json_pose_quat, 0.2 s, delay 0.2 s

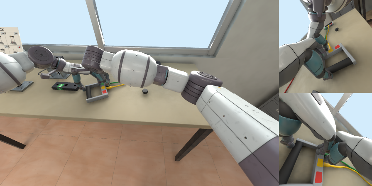R 771 191 22, 2 -5 -100, 99 11 2, 6, tips 9 48 150, 29 72 155, 14 77 157. L 741 266 37, 8 -18 -98, -38 90 -20, 74, tips 22 -3 153, 30 -95 153, 6 -98 153. Base. Camera 254 -4 441, 71 -2 -70, -3 -100 0
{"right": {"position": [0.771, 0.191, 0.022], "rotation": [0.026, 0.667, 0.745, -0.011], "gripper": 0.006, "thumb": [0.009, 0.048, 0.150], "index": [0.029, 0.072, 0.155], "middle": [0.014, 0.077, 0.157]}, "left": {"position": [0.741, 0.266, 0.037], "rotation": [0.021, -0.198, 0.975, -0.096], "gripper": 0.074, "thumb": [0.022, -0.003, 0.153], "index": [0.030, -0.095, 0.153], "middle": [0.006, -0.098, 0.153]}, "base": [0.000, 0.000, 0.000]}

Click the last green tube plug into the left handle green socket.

{"right": {"position": [0.775, 0.186, 0.023], "rotation": [0.017, 0.561, 0.827, -0.004], "gripper": 0.000, "thumb": [0.028, 0.096, 0.123], "index": [0.029, 0.035, 0.136], "middle": [0.007, 0.051, 0.145]}, "left": {"position": [0.734, 0.280, 0.028], "rotation": [0.017, -0.194, 0.979, -0.062], "gripper": 0.091, "thumb": [0.021, -0.003, 0.153], "index": [0.030, -0.115, 0.155], "middle": [0.005, -0.115, 0.155]}, "base": [0.000, 0.000, 0.001]}
